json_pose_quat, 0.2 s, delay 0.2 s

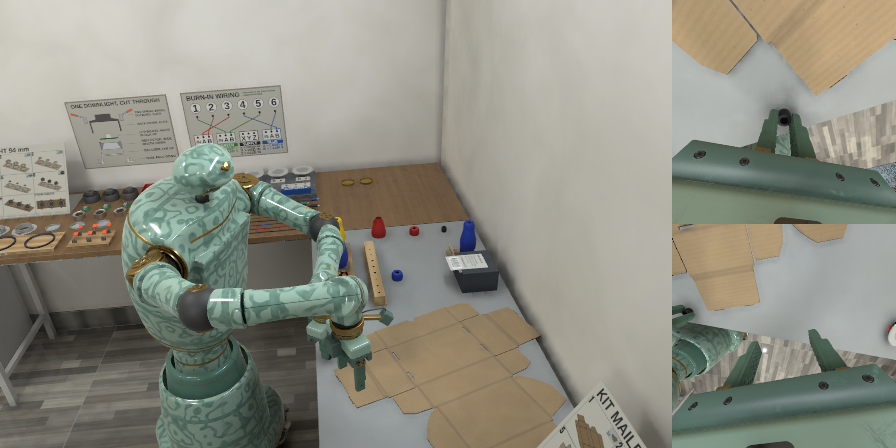R 639 -320 181, 1 1 -100, 73 -68 0, 66. L 500 -110 22, -1 0 -100, -20 -98 0, 17. Base. Camera 941 -1133 1045, -31 81 -49, 94 32 -6
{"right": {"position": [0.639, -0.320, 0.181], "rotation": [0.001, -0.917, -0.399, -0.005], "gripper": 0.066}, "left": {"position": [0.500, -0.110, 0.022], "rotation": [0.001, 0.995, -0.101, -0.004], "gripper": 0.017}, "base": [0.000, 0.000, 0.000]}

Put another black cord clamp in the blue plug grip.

{"left": {"position": [0.499, -0.105, 0.052], "rotation": [0.001, 0.996, -0.092, -0.004], "gripper": 0.000}}
